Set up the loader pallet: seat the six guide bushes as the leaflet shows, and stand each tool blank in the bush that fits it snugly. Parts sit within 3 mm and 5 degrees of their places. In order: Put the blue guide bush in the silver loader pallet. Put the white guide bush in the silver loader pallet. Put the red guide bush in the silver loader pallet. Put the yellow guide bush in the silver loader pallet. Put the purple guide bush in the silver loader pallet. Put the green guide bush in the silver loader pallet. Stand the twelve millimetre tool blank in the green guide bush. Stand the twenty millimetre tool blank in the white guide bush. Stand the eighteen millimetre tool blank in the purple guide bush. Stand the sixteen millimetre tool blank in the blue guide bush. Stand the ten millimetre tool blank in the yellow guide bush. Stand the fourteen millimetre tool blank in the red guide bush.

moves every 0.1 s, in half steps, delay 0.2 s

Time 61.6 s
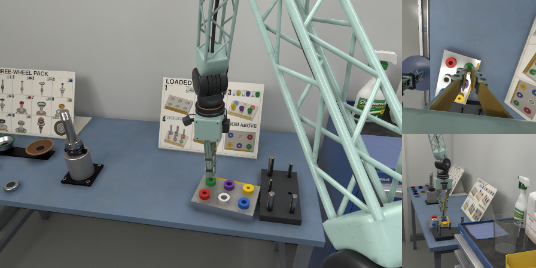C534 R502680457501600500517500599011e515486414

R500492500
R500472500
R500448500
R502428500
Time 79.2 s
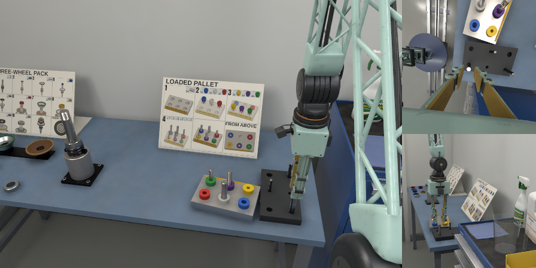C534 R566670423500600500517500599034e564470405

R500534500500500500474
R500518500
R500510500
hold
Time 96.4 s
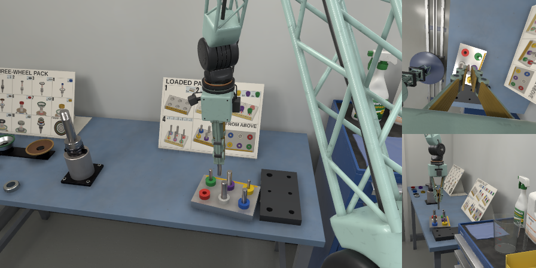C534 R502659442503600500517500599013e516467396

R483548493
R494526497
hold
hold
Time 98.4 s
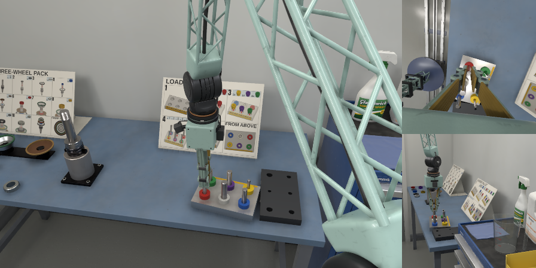C534 R496677441501600499517501599013e509480407

R500512500
R500510500
R500510500
R500510500
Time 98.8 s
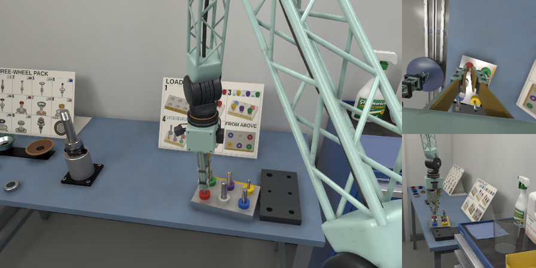C534 R496679441501600500517500599013e509482408

hold
R500500500
hold
hold
hold
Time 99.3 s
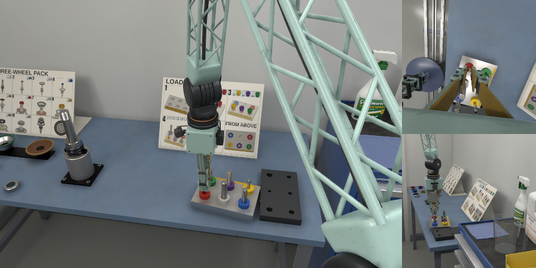C534 R496680441501600500517500599013e508483409

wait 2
R500500500500500500521
hold
R500498500
R500496500
R500492500
R500472500
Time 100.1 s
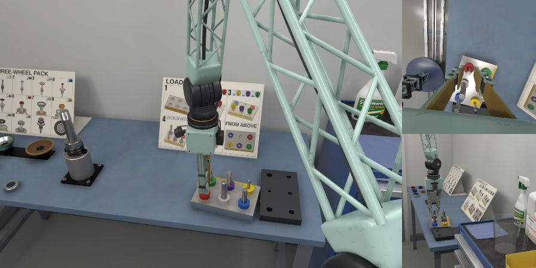C534 R496680441501600500517500599034e508482409

R500448498
R503418492
R507406485500500500536
R517408460
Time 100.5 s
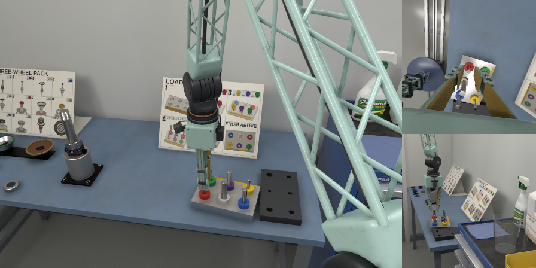C534 R497672440500600500517500599034e511474402

R526422438
R529442428
R529458428
R525474442
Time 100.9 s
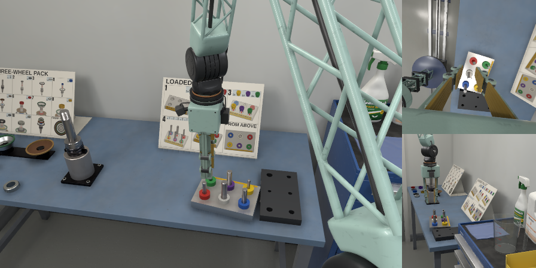C534 R500654431500600501517499598055e517459386

R518486459
R508496479
R503500492
hold
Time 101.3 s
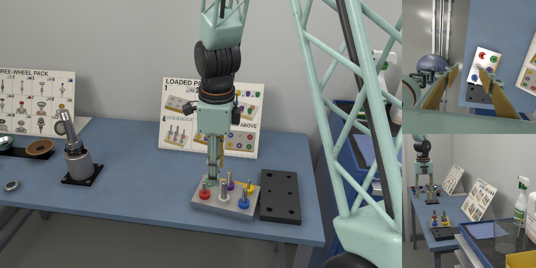C534 R505649420500600501517499598070e520454380

hold
hold
hold
hold
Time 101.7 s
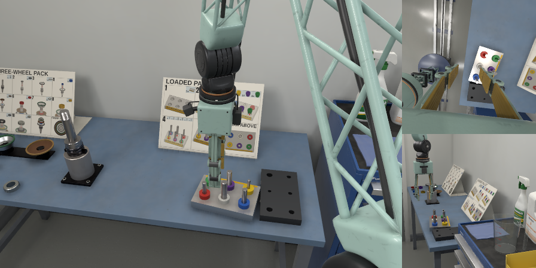C534 R505649420500600500517500598070e520454380

hold
hold
hold
hold
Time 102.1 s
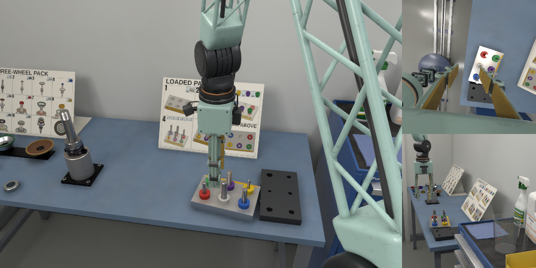C534 R505649420500600500517500599070e520454380

hold
hold
hold
hold
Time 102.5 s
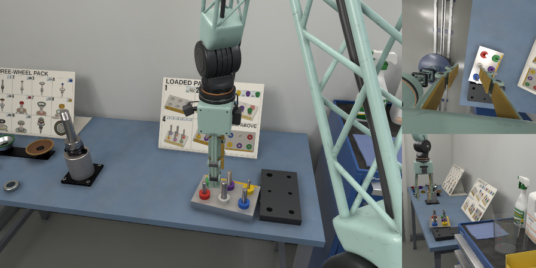C534 R505649420500600500517500599070e520454380

done
